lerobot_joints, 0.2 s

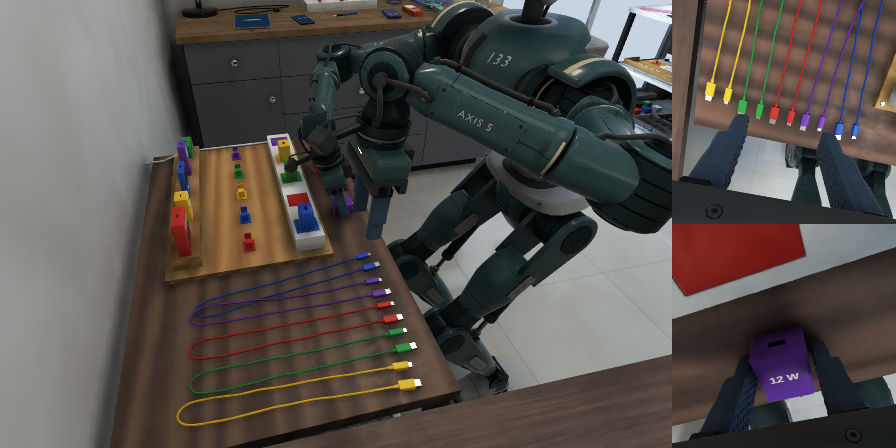R joints 79 17 -92 89 94 -87 -104, 404 -19 5, -25 3 -97, -9 -100 0, 43. L joints 107 61 -87 99 98 -102 -142, 463 323 234, 10 0 -100, 0 -100 0, 56. Torso joints 286. Base. Camera 633 794 614, -20 -76 -62, -97 25 0
{"right_j1.pos": 79.0, "right_j2.pos": 17.3, "right_j3.pos": -92.4, "right_j4.pos": 88.8, "right_j5.pos": 93.7, "right_j6.pos": -87.4, "right_j7.pos": -103.6, "right_grip.pos": 39, "left_j1.pos": 107.3, "left_j2.pos": 61.0, "left_j3.pos": -86.7, "left_j4.pos": 98.6, "left_j5.pos": 97.9, "left_j6.pos": -102.5, "left_j7.pos": -141.6, "left_grip.pos": 51, "t1.pos": 286.1, "forward.pos": 0.0, "left.pos": 0.0, "turn_left.pos": 0.0}

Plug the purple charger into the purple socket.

{"right_j1.pos": 78.9, "right_j2.pos": 17.1, "right_j3.pos": -92.3, "right_j4.pos": 88.5, "right_j5.pos": 93.7, "right_j6.pos": -87.4, "right_j7.pos": -103.7, "right_grip.pos": 7, "left_j1.pos": 107.3, "left_j2.pos": 61.0, "left_j3.pos": -86.7, "left_j4.pos": 98.6, "left_j5.pos": 97.9, "left_j6.pos": -102.5, "left_j7.pos": -141.6, "left_grip.pos": 51, "t1.pos": 286.1, "forward.pos": -0.1, "left.pos": -0.1, "turn_left.pos": 0.0}
